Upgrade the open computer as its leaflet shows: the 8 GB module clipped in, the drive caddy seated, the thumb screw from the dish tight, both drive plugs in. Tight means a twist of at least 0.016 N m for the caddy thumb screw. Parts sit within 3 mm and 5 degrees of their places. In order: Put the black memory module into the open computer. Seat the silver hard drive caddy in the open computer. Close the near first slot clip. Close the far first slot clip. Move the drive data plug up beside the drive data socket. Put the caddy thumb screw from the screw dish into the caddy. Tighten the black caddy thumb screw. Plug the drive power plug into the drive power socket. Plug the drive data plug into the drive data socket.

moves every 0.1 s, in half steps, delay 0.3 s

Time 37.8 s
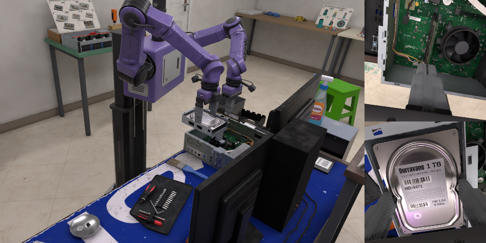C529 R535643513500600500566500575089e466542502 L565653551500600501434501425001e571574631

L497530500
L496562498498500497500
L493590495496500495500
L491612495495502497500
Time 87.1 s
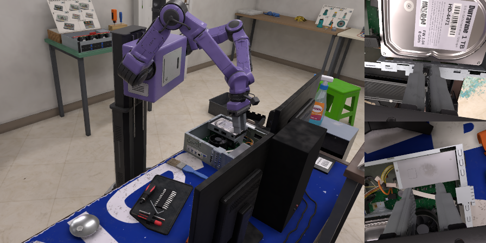C529 R572653507519597483433500426030e497546524 L580671565500600500439500579009e575579640

L500500500500646500500
L500500500502644499500
L500500500502624499500
L500500500502598499500
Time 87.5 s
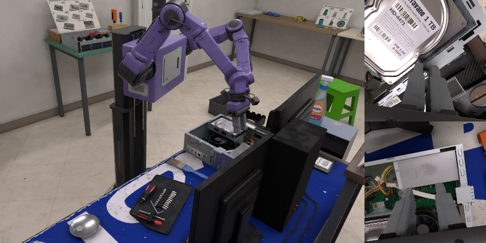C529 R572653507519597483433500426030e497546524 L580671565500600500515500599009e575579640

L500500500500562500500
hold
hold
hold
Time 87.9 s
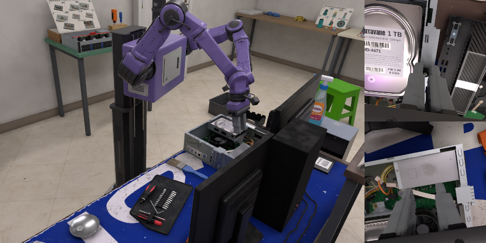C529 R571653507519597483433500426030e497546524 L580671565500600500576500565009e576580641

hold
hold
L500500500500500500508
hold
hold
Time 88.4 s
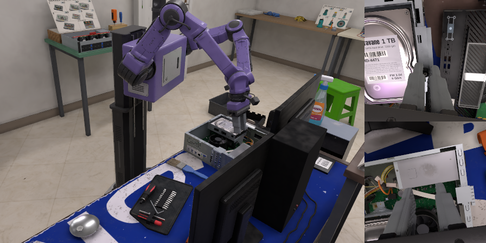C529 R571653507519597483433500426030e497546524 L580671565500600499585500553009e576580641

hold
L500500500500488500500
L500500500500468500500
L500500500500438500500
L500498500500408500500
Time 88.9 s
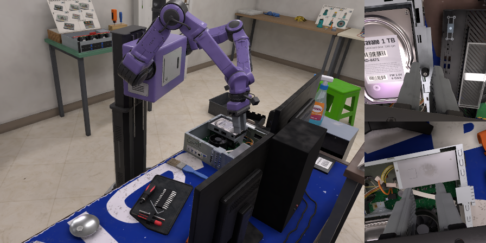C529 R572653507519597483433500426030e497546524 L580671565500600499585500553017e576580641

L500498500500386500500e496494495
L498500501500374500500
L498500501500368500500
L499500498500366500500
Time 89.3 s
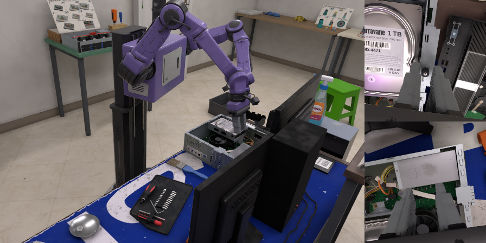C529 R572653507519597483433500426030e497546524 L580671565500600500567500574017e576580641

L500498500500366500500
L500500500500366500500
L500500500498366501500
L500500500498366501500
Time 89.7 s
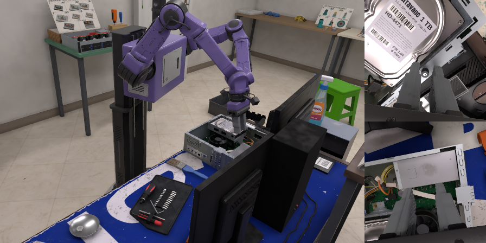C529 R571653507519597483433500426030e497546524 L580671565500600500502500600017e575579640

L500500500499376498500
L500500500500396500500
L500500500500426500500
L500500500500458500500
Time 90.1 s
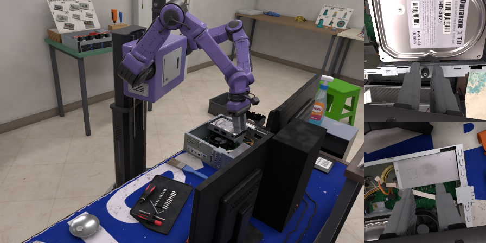C529 R572653507519597483433500426030e497546524 L580671565500600500434500575017e575579640

L500500500500482500497
hold
L498500501500500500497
hold
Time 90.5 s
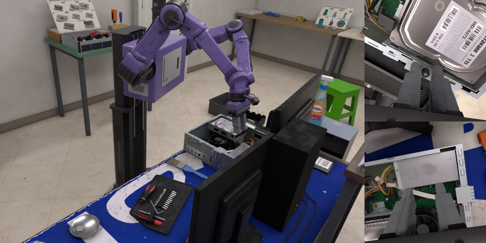C529 R572653507519597483433500426030e497546524 L580671565500600500407500536017e575580640

L500498500500500500497
L500498500
hold
hold
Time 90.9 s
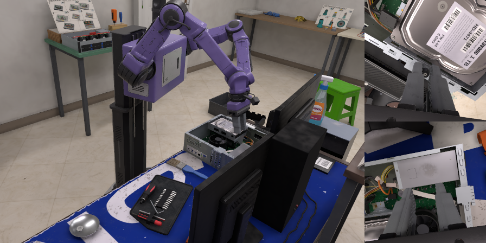C529 R572653507519597483433500426030e497546524 L580671565500600500406500534011e575580640

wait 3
L500500500500520500500e498494497
L500500500500546500500
L500500500500580500500
L500500500500606500500
L500500500500622500500
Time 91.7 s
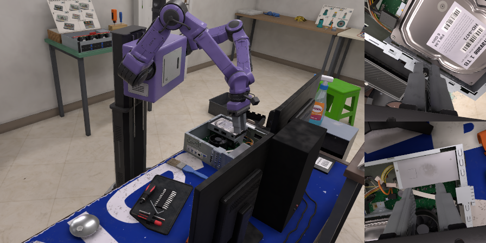C529 R572653507519597483433500426030e497546524 L580671565500600500406500534009e575579640

L500500500500630500500
L500500500500634500500
L500500500500634500500
L500500500500634500500
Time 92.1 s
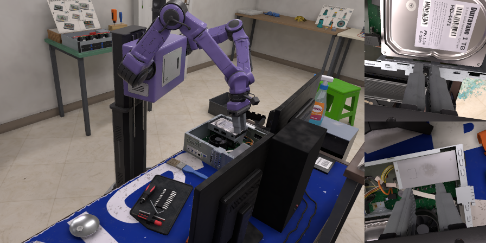C529 R572653507519597483433500426030e497546524 L580671565500600500435500576009e575579640

L500500500500634500500
L500500500500634500500
L500500500500632500500
L500500500502614499500
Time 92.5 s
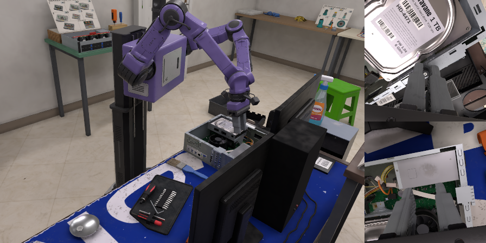C529 R571653507519597483433500426030e497546524 L580671565500600500503500600009e575580641

L500500500502590499500
L498500501502556499500
L500500500500530500500
hold
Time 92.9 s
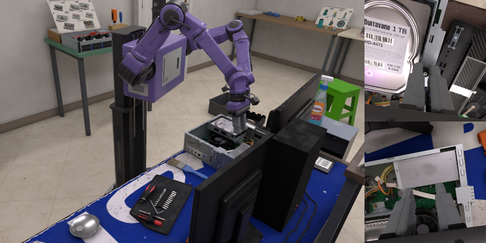C529 R572653507519597483433500426030e497546524 L580671565500600500569500573009e576580641

hold
hold
hold
L500500500500500500507
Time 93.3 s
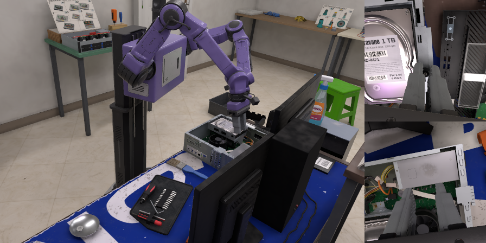C529 R572653507519597483433500426030e497546524 L580671565500600500584500554009e576580641

hold
hold
hold
R502502506501500502500
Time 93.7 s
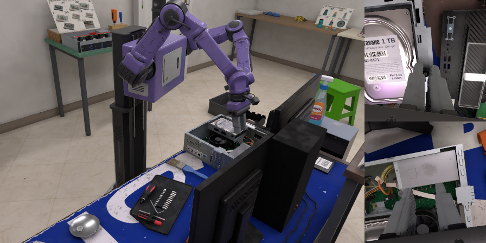C529 R571653507519597483433500426030e497546524 L580671565500600500585500553016e576580641

R508506517504500505500
R520516538507498509500 L500496500
R532526564514498514500 L500492500
R544536585519496521500 L496484498496500498500
R549542599521496524500 L488478494491500495500
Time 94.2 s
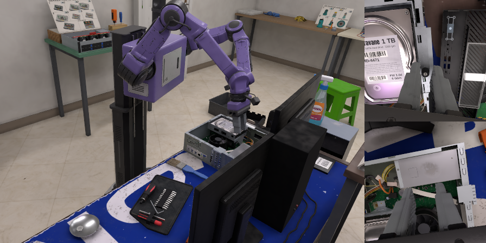C529 R572653509518597484433500426030e497546524 L580671565500600500585500553016e576580641

R549552594520496522500 L474480487483500488500e493478521
R543564581518496519500 L458490479471498479500e493478523
R534574560513498513500 L445500472463500476483
R524582537 L440508469459500474500
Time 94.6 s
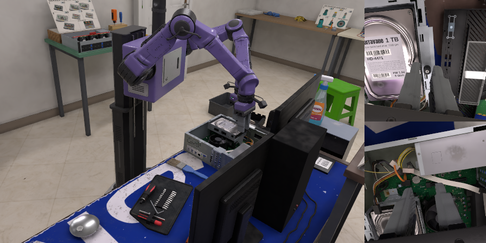C529 R578658520509599492434500425030e506553523 L580669564501600498585500553016e575579642

R516576518 L447514475464500480500
R511560507 L465518484
R507540502 L481520492
Re507512509 L493516498496500498500
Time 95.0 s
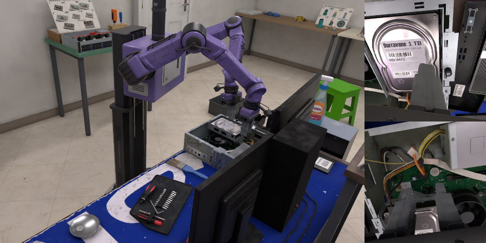C529 R584669531500600500436500424030e516565523 L572668561513597481584499554000e574576645

L497514500
L500510500
L500512500
L500514500
